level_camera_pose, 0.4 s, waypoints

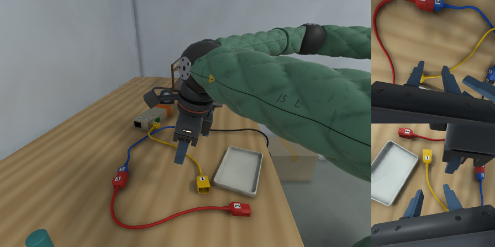R 29 259 461, -15 86 -49, -92 -30 -25, 44. L -12 269 380, -21 97 15, 14 -13 98, 39. Camera 351, 0 46 89, 100 1 0
R507565365485586451408470475044 L497567345479597515514487598039

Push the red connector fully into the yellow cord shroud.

R509572350498575434401492493044 L518574326490599504502496600039
